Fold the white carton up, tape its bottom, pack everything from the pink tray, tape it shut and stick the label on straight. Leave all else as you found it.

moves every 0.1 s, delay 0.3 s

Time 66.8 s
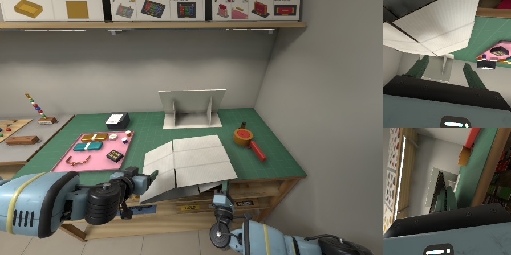C538 R541640338524484596549587502003e595619264 L453622331514556582402499517084e376564271

R484485499501500481500 L481504484518496499500e496517481
R482485500501499480500 L494508487519495499500
R481488499500500480500 L503511488519496499496
R480488500500500480500 L508512488519496499500
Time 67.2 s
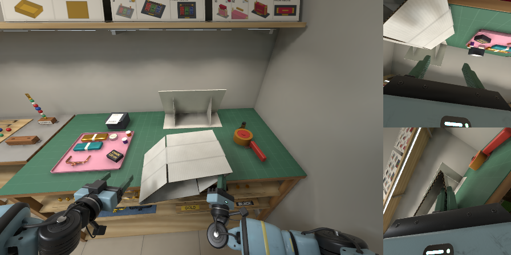C538 R535632338519477595571570503003e594617268 L435618322510536593401499511078e364565250

R479490499500499480500 L509513488519496500500
R478493499500499480500 L509513488519496500500
R478495499499499480500e492495510 L509513488519496499497
R477497499499499480500e492495510 L509513488518496499500e523537501
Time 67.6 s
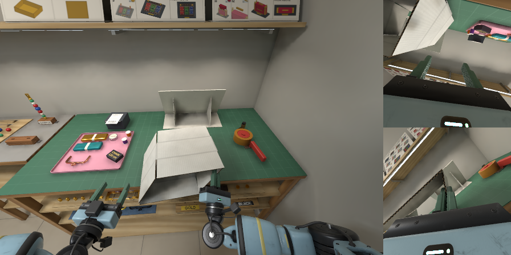C538 R527626337513471595586550504003e591616271 L435621317505512599400498506074e368578251

R477498500499500480500e491497509 L508512488516496499500e521535494
R476500500499500480500 L505509491512497500500e516526492
R476501500498500480500 L503505495508498500500e510516494
R477503500498500480500 L502503498
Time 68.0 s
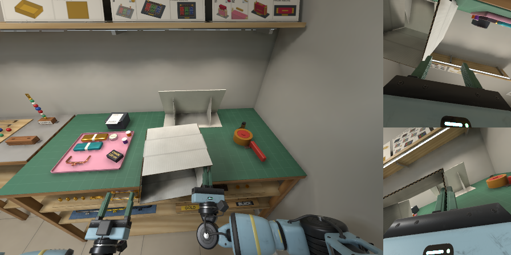C538 R516621337502466594598520505003e588614275 L439628311499480598400499498071e378594255

R477506500499500480500
R478507500499500480500
R478508500498501481500
R478510500498501481500
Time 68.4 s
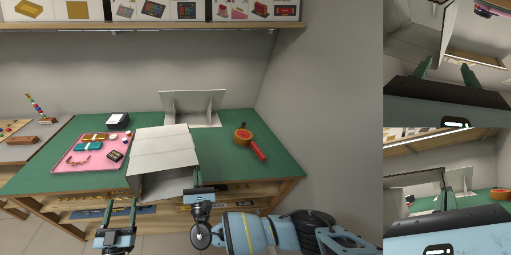C538 R507620336494466594600495505003e583614278 L441631308495467594400500495071e383602252

R479511500499501480500
R480512500499501480500e488497506
R481513500499500481500
R482513500499500482500
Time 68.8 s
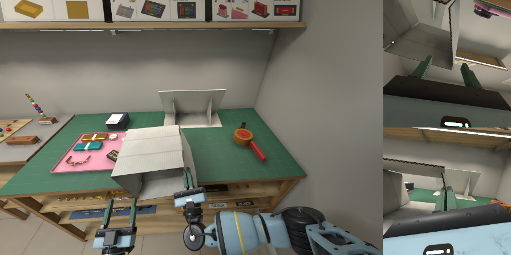C538 R496623336483468593593463504003e577613280 L441631308495467594400500495071e383602252

R484513499500501483500
R488510499500500487500
R493506500499500493500
R499501500499500499500
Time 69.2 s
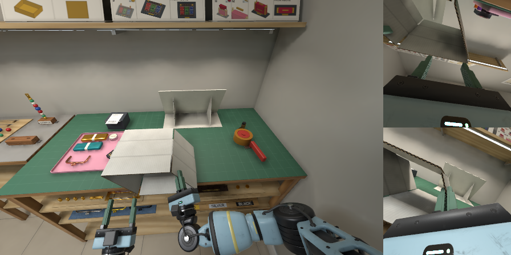C538 R487628336475474593578438504003e572612282 L441631308495467594400500495071e383602252

R504497500499500505500
R511492501499500511500
R515488501499501515500
R519487501499501517500 L500500500
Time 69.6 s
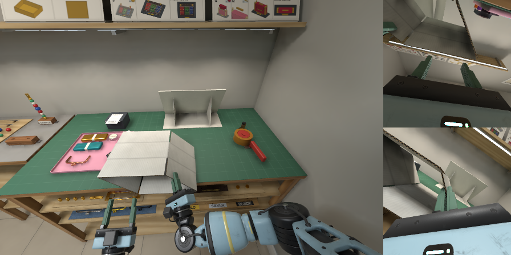C538 R484631335472477593571429504003e570612282 L441631308495467594400500495071e383602252

R521488501499500518500
R521489501499500519500e512499498
R521491501499501519500e511499498
R522492502499501518500
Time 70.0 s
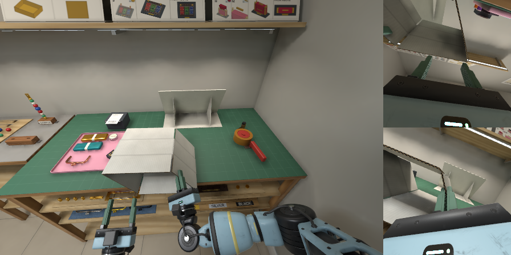C538 R490627336478473594584446504003e574613281 L441631308495467594400500495071e383602252

R523494501499500518500
R522495501499500518500
R521498501499501517500
R516499501499501512500
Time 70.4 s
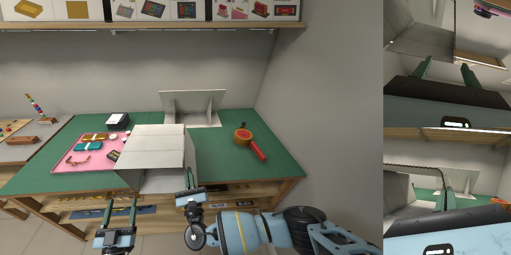C538 R500622336486469594596472505003e580613279 L441631308495468594400500495071e383602252

R509499500499500507500
R504499500
R502500500500500501500
hold
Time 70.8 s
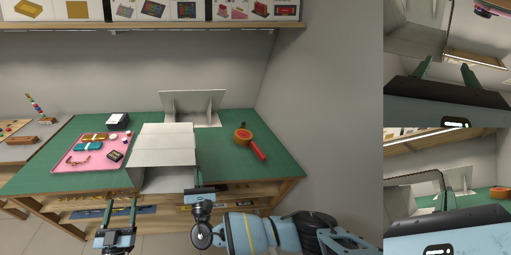C538 R508621337494467594600497505003e584614277 L441631308495467594400500495071e383602252

hold
hold
hold
hold
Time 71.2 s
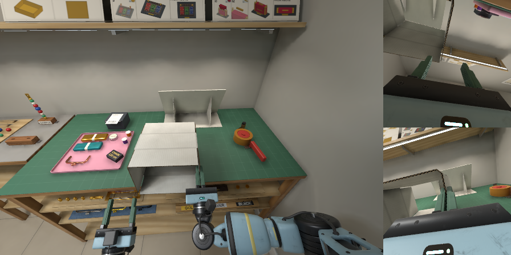C538 R510621337495467594600500505003e585614276 L441631308495467594400500495071e383602252

L500500501
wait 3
L501500504500500500497
L501500509e501502499
L501500517500500500497
L501500524500500500492
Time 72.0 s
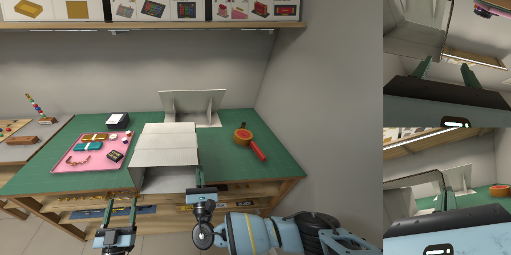C538 R510621337495467594600500505003e585614276 L441631308495467594400500495071e383602252

L502500529
L502501529500500500496
L501500529
L502500529499500500496e507497514
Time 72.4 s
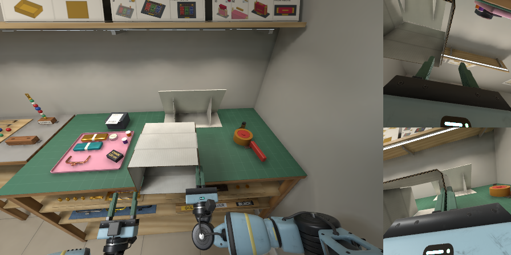C538 R510621336495467594600500505003e585614277 L441630315495467594400500495060e384602253

L502500528e508497514
L501499526e507498511
L501500519e506499508
L501501511
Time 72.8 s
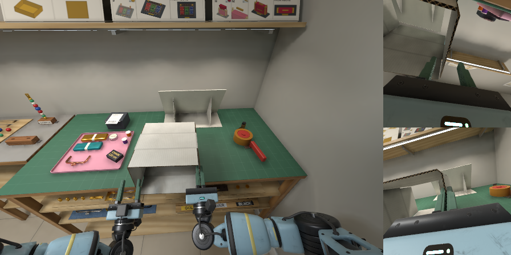C538 R510621336495467594600500505003e585614276 L442631328495467594400500495052e387602259

R499500500 L501500505
hold
hold
L499500500500500500460
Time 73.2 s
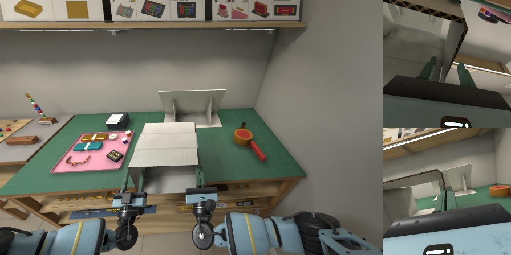C538 R510621337495467594600500505003e585614276 L443631337495467594400500495052e389601262

L500500500500500500460
L500500500500500500460
L500500500500500500466
hold
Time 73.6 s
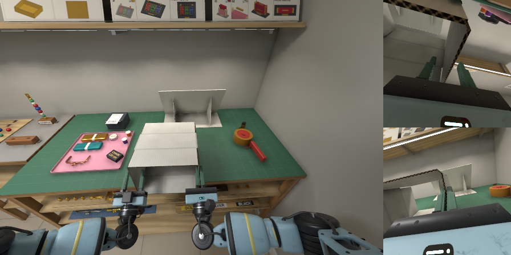C538 R510621337495467594600500505003e585614276 L443631337495468594400500495048e389601262

hold
hold
hold
R502493501 L500493500
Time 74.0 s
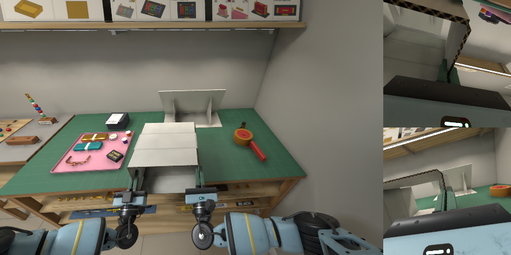C538 R509621337495467594600500505003e585614276 L443631337496468594400500495003e389601263

R504484502498500500500 L503484501499500499500
R512474506493501500500e519486508 L512473504494500499500
R521467511487501499500e528480510 L521467506488499499500
R527462514485500499500e534475508 L526463508486499499500
R529462514484500499500e533473507 L528462508485500499500
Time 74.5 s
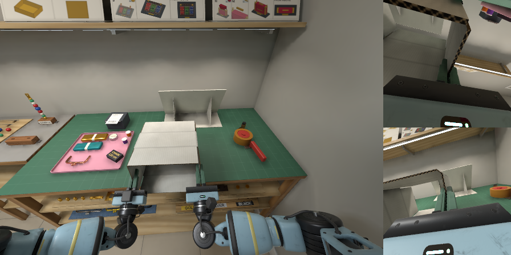C538 R510617337495469595600500506003e587613277 L444627337496469595400500496003e388599262

R530464515483501499500e531471507 L529463509484500498500e508484522
R531467515482501499500e529469507 L531466509483499498500e515486526
R532469516482501499500e528466506 L532467509483499498500e521486528
R532471515482501499500e526464505 L532469508483500498500e525485529
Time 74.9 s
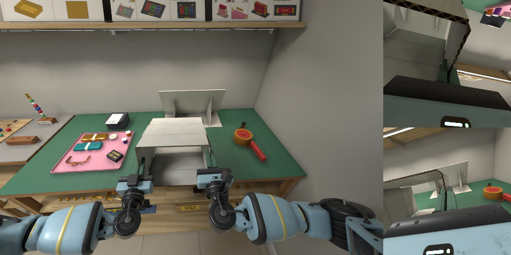C538 R519604342494487599600500506003e601602281 L453614340495487599400499495003e386593267

R532475514482500499500 L532472507482500499500e528485529
R531478514482500499500 L531475507482500499500e532485528
R531480515482501498500 L532478507482500499500e535483527
R532482515482501498500 L532480507482500498500e537483525
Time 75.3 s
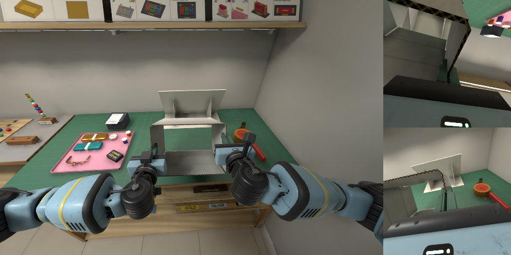C538 R535587349495518598600500505003e613587284 L468598345495518598400500495003e395586280

R532485513482500499500 L532481507482500498500e538483522
R532488512482500499500 L532483506482500499500e540483518
R531490512482500498500 L532485506482499499500e541483515
R531492513482501498500 L532489506482500499500e541483513
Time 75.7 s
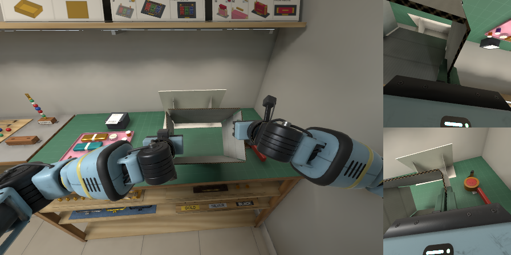C538 R549578356495545589600500505003e622572283 L482588348496545589400500495003e410578291

R531497512482501499500 L531493506482500499500
R531500511482500499500 L531494506482500499500
R532503510483500499500 L532498505482500498500
R532507510483501498500 L532502505482500498500
